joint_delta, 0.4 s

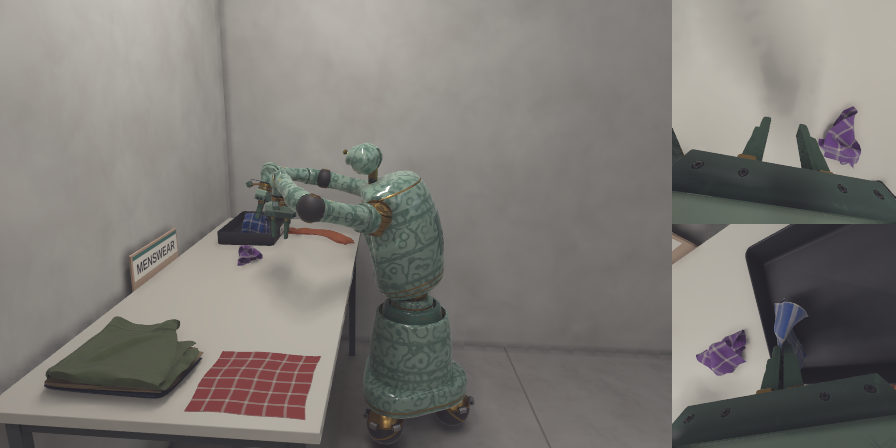R joints 120 25 -86 69 -111 95 16, 706 -105 902, 22 29 -93, 5 -96 -28, 2. L joints 137 54 -96 114 147 -117 0, 509 238 920, 5 -1 -100, 98 -18 5, 37. Torso joints 118. Base. Camera 18 2002 1436, 15 -96 -25, -99 -15 0

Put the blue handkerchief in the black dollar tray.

R458549528519526465485498 B500500500
